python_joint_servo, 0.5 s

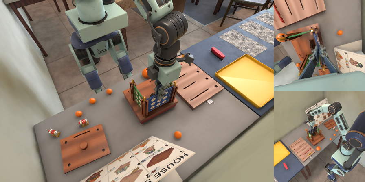R joints 9 40 17 94 -15 48 -72, 561 32 135, 0 0 -100, 100 -6 0, 3. Torso joints 383. Base. Camera 804 -210 629, -50 29 -81, 54 84 -4
arm.servo_j([0.160, 0.706, 0.303, 1.644, -0.260, 0.832, -1.255])
arm.gripper.move(0.003)
torso.move(0.383)
base.move(0.000, 0.000, 0.000)

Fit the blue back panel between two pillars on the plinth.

arm.servo_j([0.152, 0.709, 0.296, 1.653, -0.269, 0.814, -1.246])
arm.gripper.move(0.013)
